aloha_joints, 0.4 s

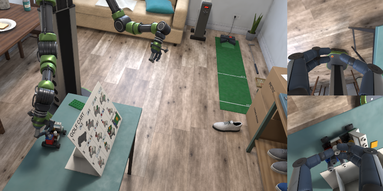R joints 43 37 51 -21 -65 -137, 520 -666 84, -4 15 -99, -15 98 15, 5, tips 0 -11 128, 12 12 130, -12 11 130. L joints 0 33 77 41 -103 105, 657 151 206, 0 0 -100, 5 -100 0, 20, tips 0 19 129, 12 -18 131, -12 -18 131. Torso joints 659. Base. Camera 1363 -1161 1142, -38 66 -64, 82 57 10
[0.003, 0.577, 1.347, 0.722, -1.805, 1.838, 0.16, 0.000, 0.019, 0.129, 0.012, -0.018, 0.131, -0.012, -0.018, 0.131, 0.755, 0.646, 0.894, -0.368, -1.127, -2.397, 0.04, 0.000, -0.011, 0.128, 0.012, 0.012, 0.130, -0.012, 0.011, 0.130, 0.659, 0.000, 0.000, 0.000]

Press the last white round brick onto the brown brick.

[0.002, 0.578, 1.347, 0.722, -1.805, 1.839, 0.16, 0.000, 0.019, 0.129, 0.012, -0.018, 0.131, -0.012, -0.018, 0.131, 0.755, 0.646, 0.895, -0.367, -1.131, -2.399, 0.02, 0.000, -0.011, 0.127, 0.012, 0.011, 0.130, -0.012, 0.010, 0.130, 0.659, 0.000, 0.000, 0.000]
